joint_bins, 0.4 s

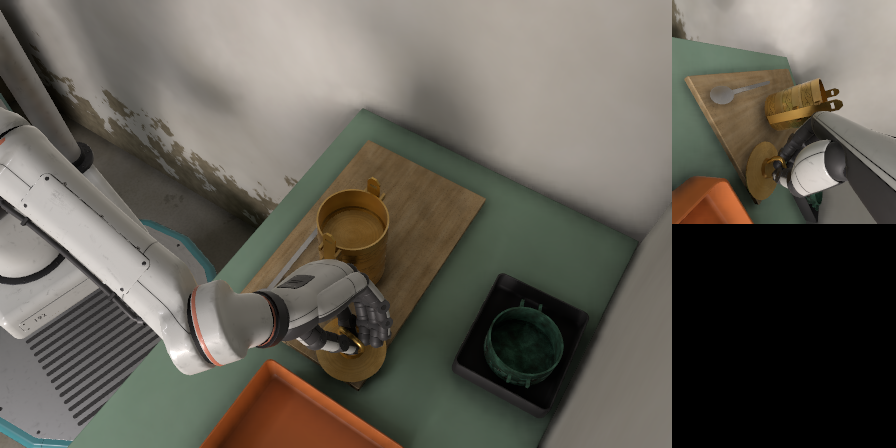R joints -13 20 92 32 71 -158, 640 291 58, 45 23 -86, -45 89 0, 0, tips 22 58 176, 30 75 177, 6 74 178, -18 70 173, -39 73 155. Torso joints 309. Base. Camera 902 65 908, -42 33 -84, 65 76 -3

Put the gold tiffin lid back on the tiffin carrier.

128 124 124 123 134 133 0 128 130 127 128 128 128 128 128 128 128 128 128 128 128 128 128 128 128 128
